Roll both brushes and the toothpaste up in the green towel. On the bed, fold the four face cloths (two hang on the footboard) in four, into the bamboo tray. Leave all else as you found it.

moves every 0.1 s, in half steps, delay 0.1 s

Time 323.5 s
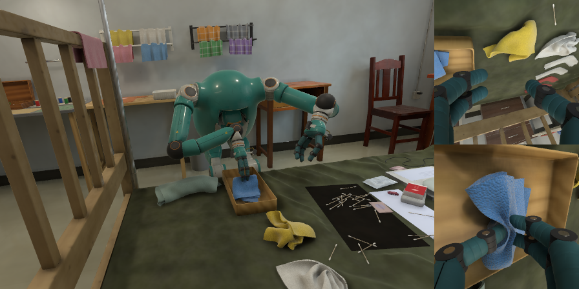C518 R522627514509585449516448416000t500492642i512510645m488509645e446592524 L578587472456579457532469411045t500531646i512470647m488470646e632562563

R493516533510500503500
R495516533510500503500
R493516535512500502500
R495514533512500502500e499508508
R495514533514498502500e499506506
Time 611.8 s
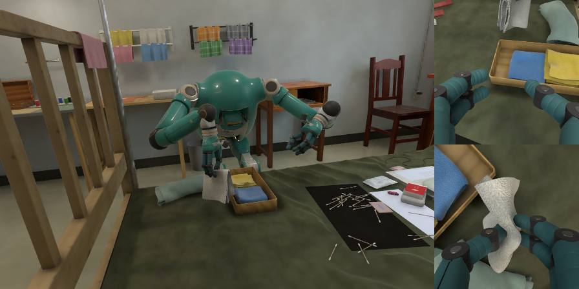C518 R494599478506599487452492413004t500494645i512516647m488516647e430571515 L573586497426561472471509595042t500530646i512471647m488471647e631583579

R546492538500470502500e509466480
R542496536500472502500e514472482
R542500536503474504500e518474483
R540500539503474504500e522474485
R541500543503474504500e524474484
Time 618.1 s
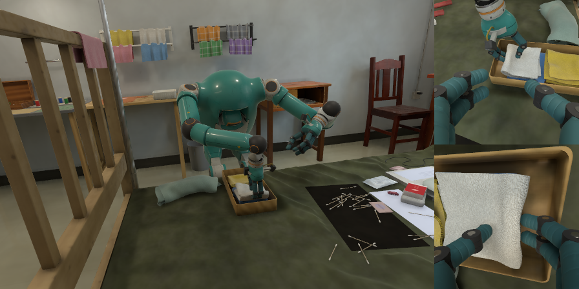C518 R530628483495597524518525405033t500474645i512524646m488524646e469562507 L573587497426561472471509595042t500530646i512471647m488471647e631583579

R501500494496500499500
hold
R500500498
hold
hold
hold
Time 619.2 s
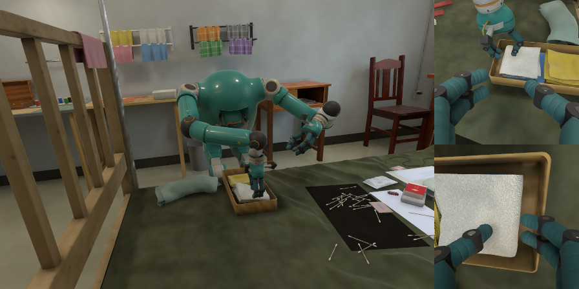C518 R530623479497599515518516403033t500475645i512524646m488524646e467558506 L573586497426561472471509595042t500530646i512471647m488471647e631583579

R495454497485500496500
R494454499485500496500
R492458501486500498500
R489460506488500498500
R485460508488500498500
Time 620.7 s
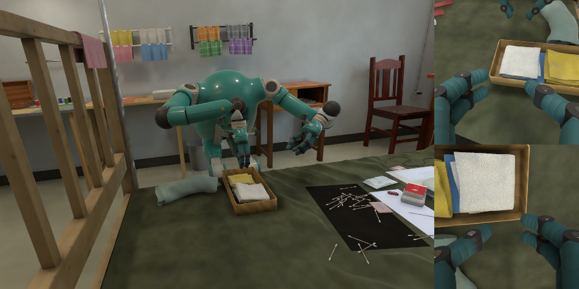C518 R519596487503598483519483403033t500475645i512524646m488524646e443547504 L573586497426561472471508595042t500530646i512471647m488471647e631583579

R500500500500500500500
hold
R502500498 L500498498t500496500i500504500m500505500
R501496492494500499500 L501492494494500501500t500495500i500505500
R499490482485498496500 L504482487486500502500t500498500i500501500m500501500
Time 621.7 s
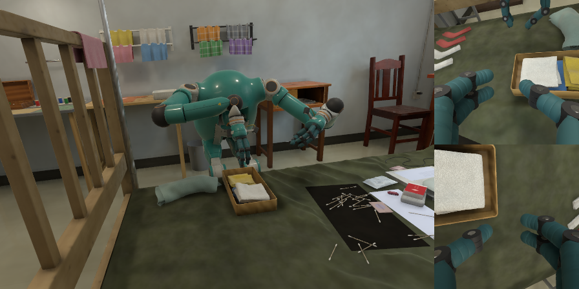C518 R519590477509591459519458411033t500475645i512524646m488524646e440545504 L575576490423549460473532591028t500523645i512477646m488478646e630583578

R506462475465498493500 L508456473466502503500
R507460477465498493500 L508454473466500503500t500501500
R509456480467498493500e496486501 L507454477468498503500
R512452484466498491500e498486500 L507454477470498502500
R514448484464498491500e504490499 L509456478470498502500
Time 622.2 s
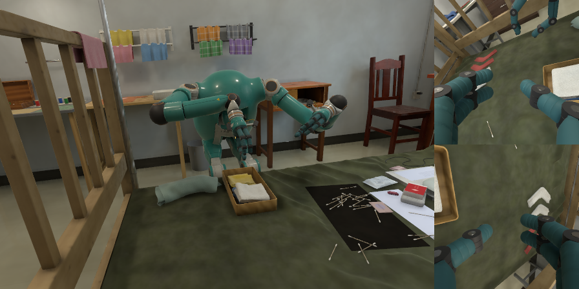C518 R521578470516572433516431430033t500475645i512524646m488524646e438543504 L577564483421533447472557577032t500525645i512476647m488477646e627585576

R512452486469500492500e506494497 L507460481472498502500
R511454492473500494500e506494497 L506464483474498502500
R509464495479498495500e506494499 L504472487480498501500
R508474497485498496500 L503480492486500502500
R504488499492500499500 L501490496494500501500
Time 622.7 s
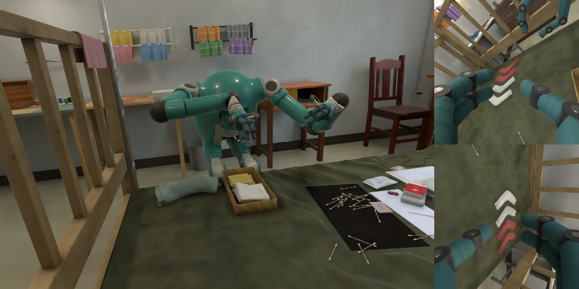C518 R525566467521552417512415450033t500475645i512524646m488524646e439540504 L578554478422519440470573562032t500525645i512476647m488477646e624586574

hold
R500500500
hold
hold
Re502534502
Re507568507
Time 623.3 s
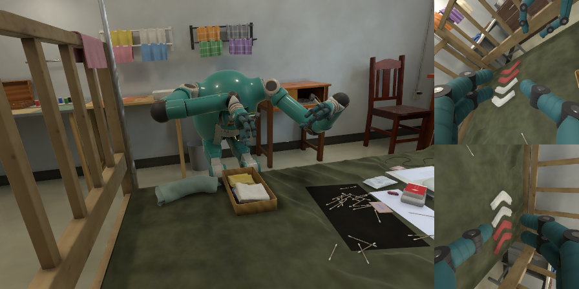C518 R525565467521550416512413451033t500475645i512524646m488524646e440543504 L579553478422518440470573561032t500525645i512476647m488477646e624586573

R500502498e512582510
R498500498e516584514
Re523586519
Re529582522
R500500500e534578525
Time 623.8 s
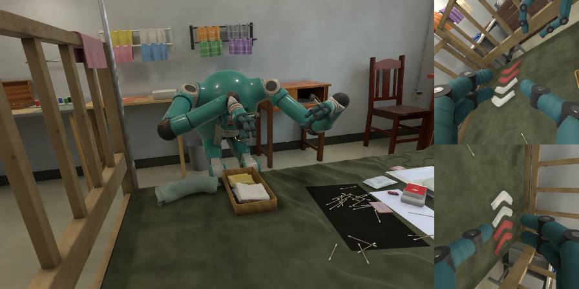C518 R525565467521550416512414451033t500475645i512524646m488524646e445565508 L578553477422518440470573561032t500525645i512476647m488477646e624586573

R498502500500502500500e539578531
R498502500e543574534
Re548572539
Re553566543
R500502500e557562546
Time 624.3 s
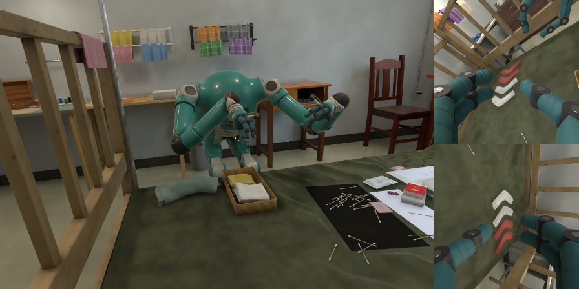C518 R525565467521550416512414451032t500475645i512524646m488524646e457585518 L578553477422518440470573561032t500525645i512476647m488477646e624586573

R498502500e560556548
Re564550551
R500500500500502500500e552532541
R500502500e525514521
Re505504505
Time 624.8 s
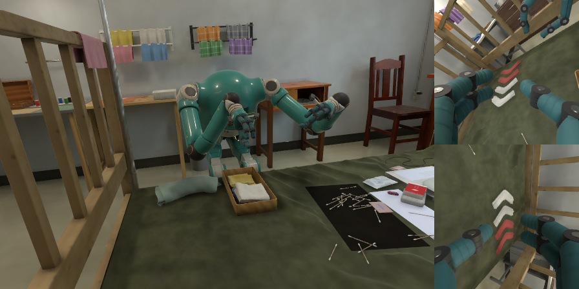C518 R525565467521550416512414451033t500475645i512524646m488524646e470595529 L579553478422518440470573561032t500525645i512476647m488477646e624586573

hold
hold
R502488500494502499500 L502490498494498501500
R506476499486502498500 L503480493488498500500
R510460501477504497500 L504468489480496501500
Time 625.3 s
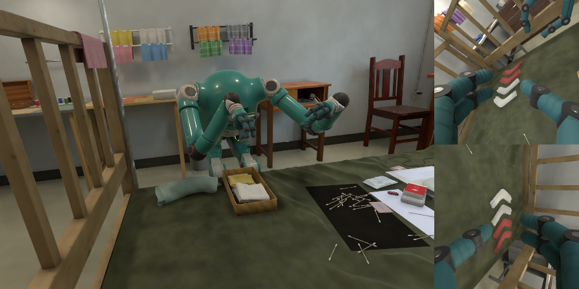C518 R526563467520546413511411455033t500475645i512524646m488524646e470595529 L579551477422515439470576558032t500525645i512476647m488477646e623586573

R510446503471506494500 L504460485474494500500
R510440503467506493500 L504456483472492500500
R510440503467506495500 L506454483472492500500
R509440505467508495500 L504452485470492500500
R507440507467508493500 L504452485470492500500
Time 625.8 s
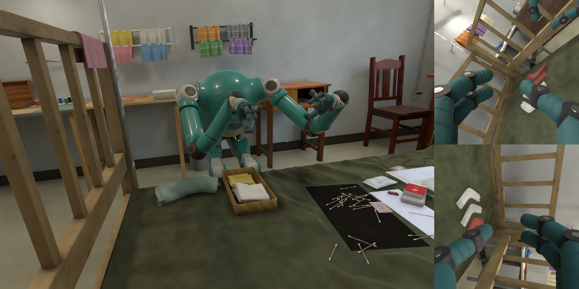C518 R528547467516518403504402482032t500475645i512524646m488524646e471593527 L580539472426498432467588534032t500525645i512476647m488477646e619587569

R505440509467508495500e500488488 L502454488472492500500
R506440513467510497500e504482485 L502454488472488500500
R507440517469512498500 L502452488472486500500
R505438521469514498500 L502452488472488500500
R506440525467514499500 L501454490472488500500
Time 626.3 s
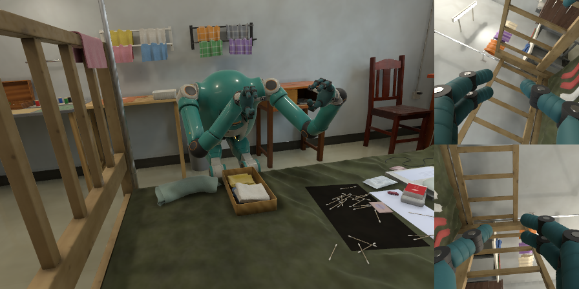C518 R530529471507488401500401512033t500475645i512524646m488524646e474589524 L581525469433480428465594506032t500525645i512476647m488477646e614588565

R508440527467512499500 L501454490472486500500
R508442529471512498500e516476486 L501454492472484500500
R507444533474514500500e520472483 L501454494474482500500
R505446536474514502500 L503454493474480500500
R504446540476514501500 L501454494474480500500
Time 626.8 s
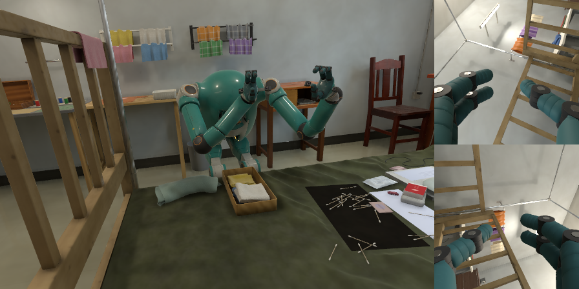C518 R531513480495462408503408538033t500475645i512524646m488524646e479583520 L582512467444461427467591476032t500525645i512476647m488477646e608589561

R502452540478514501500 L501456496474482500500
R500458538480512503500 L501464496478484501500
R498468529486510502500 L501474496484488500500
R499478520490506501500e505484493 L500480498488490500500
R501490510
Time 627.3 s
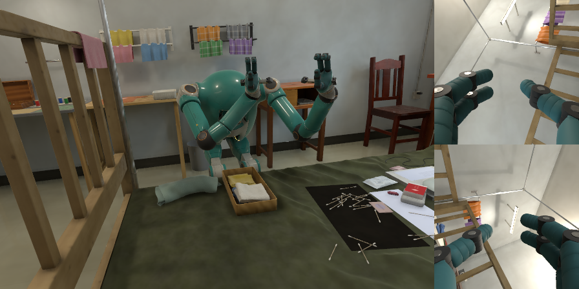C518 R531503488487449415508414551033t500475645i512524646m488524646e483579519 L582503466453448428471586457032t500525645i512476647m488477646e603589557

L500498500
hold
R500500500
L500500500
B500500495
B500500486
B500500476
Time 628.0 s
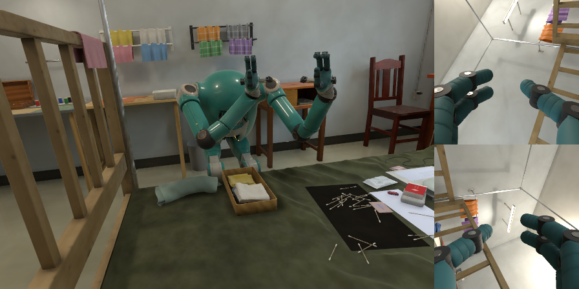C518 R529502489485447416509415552033t500475645i512524646m488524646e481578519 L579502464453447429471585456032t500525645i512476647m488477646e601589555

B500500466
B500500456
B500500448
B500500441
B500500435
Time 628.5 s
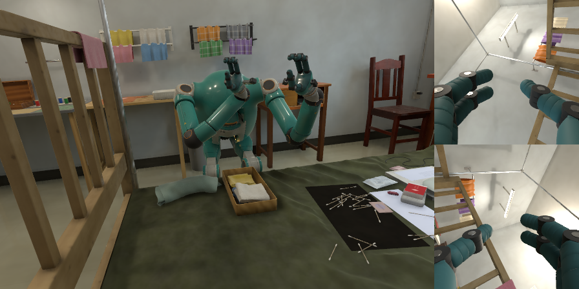C518 R507502487473447419517415550033t500475645i512524646m488524646e467578523 L554502455443447437465585461032t500525645i512476647m488477646e591589544

B500500429
B500500425
B500500422
B500500420
B500500419
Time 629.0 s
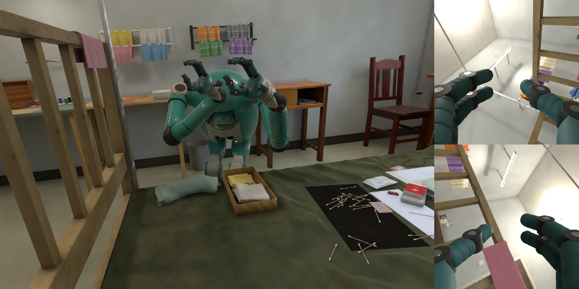C518 R464502493450447431531415542033t500475645i512524646m488524646e435578542 L499502449427447457454585473032t500525645i512476647m488477646e558589521

B500500420
B500500422
B500500426
B500500430
B500500435
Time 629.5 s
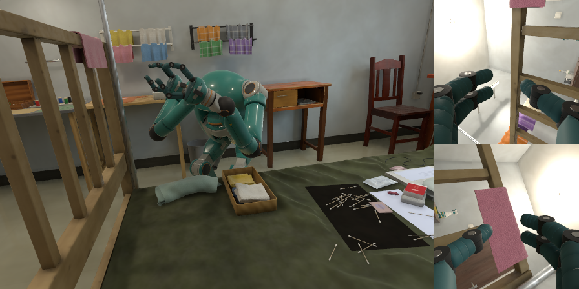C518 R431502509434447447541415533033t500475645i512524646m488524646e416578561 L453502457418447477449585486032t500525645i512476647m488477646e532589512

B500500442
B500500450
B500500459
B500500468
B500500478
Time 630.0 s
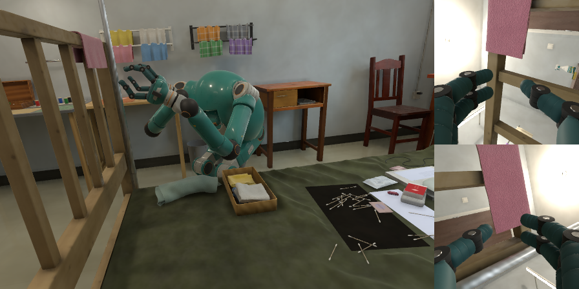C518 R409502526425447460547415524033t500475645i512524646m488524646e404578581 L421502471415447494447585496032t500525645i512476647m488477646e507589509

B500500487
hold
hold
hold
hold
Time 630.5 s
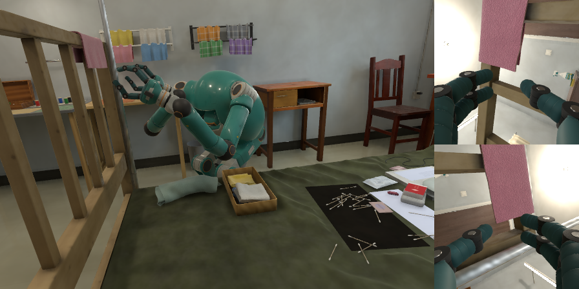C518 R406502529423447463548415523033t500475645i512524646m488524646e402578585 L416502474415447496447585498032t500525645i512476647m488477646e502589510

hold
R493496497500500502500 L492496501500500502500
R483492492499500504500 L482490503501500504500
R470488486497502505500 L469484507499500506500
R463486481495502507500 L458480506499500506500
R459484482495502509500 L454480505499500508500
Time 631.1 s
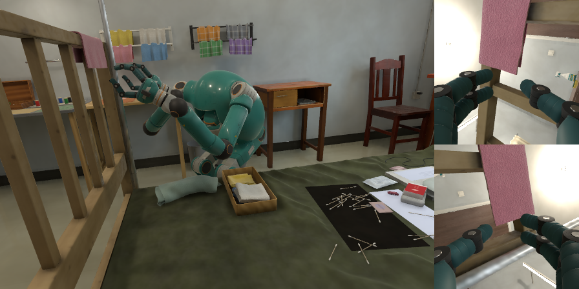C518 R401500527425445464550417523033t500475645i512524646m488524646e399576587 L411500474417444497444583497032t500525645i512476647m488477646e496586511

R455486482497502508500 L454482503499498508500
R455488482497502508500e470484515 L452488503501500508500
R457490484497500507500e470484515 L452490503501500508500
R460492486497500507500 L456494500501500506500
R462496489499502506500 L460496500499500506500
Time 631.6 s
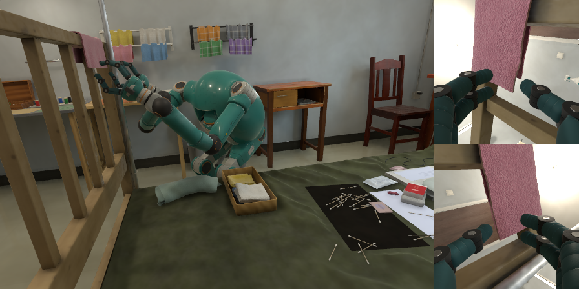C518 R390497522428438468556421526033t500475645i512524646m488524646e392573590 L398495475422438497438579497032t500525645i512476647m488477646e484581515

R471496492499502504500 L469498498
R481498495 L480498499500498502500
R492500497 L490498499
R498500498
L500502500
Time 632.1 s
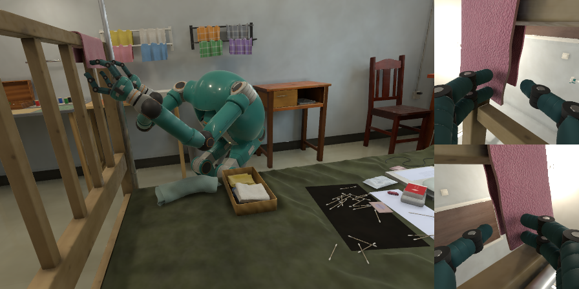C518 R384496521430436469558423526033t500475645i512524646m488524646e390572592 L393495475423436496436577496032t500525645i512476647m488477646e480579517

hold
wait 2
R502496500 L500494498
R502492500 L502490498
R502486502 L504482499
R504482501 L504478501
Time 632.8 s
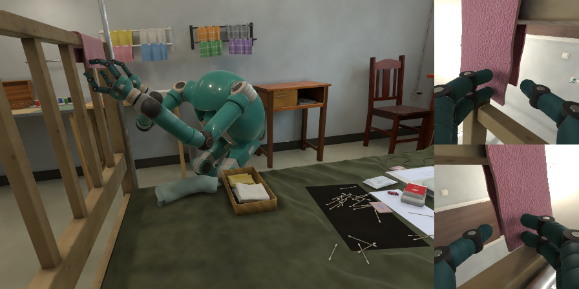C518 R384495520430436469558423526033t500475645i512524646m488524646e390571591 L393494474423436496436577497032t500525645i512476647m488477646e480578516

R506480501 L504476501
R504482501 L502480500
R502486502 L502486498
R502490500 L502490500
hold
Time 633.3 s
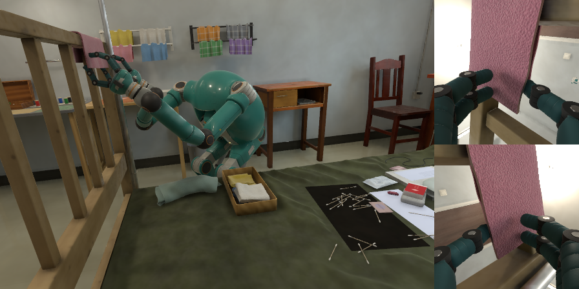C518 R385491521430436469558423526033t500475645i512524646m488524646e391569589 L393489475423436496436577497032t500525645i512476647m488477646e480576514

L500498500
hold
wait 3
Rt500503500i500497500m500496500 Lt500496500i500505499m500504500
Rt500504500i500496500 Lt500495500i500506499
Rt500504500i500496500m500496500 Lm500504500
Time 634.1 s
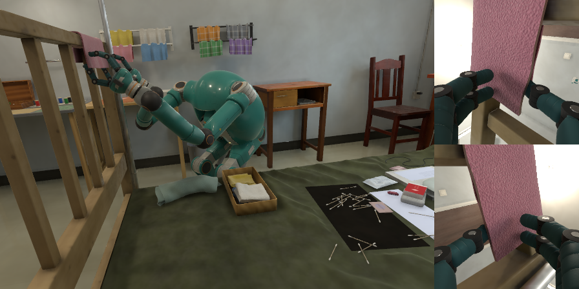C518 R385490521430436469558423526028t500477645i512522646m488522646e391569589 L394488475423436496436577497026t500522645i512479646m488479646e480575514

Rt500504500i500496500m500496500 Lt500495500i500505500m500504500
Rt500504500i500496500m500496500 Lt500495500i500504500m500504500
Rt500504500i500496500m500496500 Li500504500m500504500
Rt500504500i500496500m500496500 Lt500495500i500504500m500504500
Rt500504500i500496500m500496500 Lt500495500i500504500m500504500
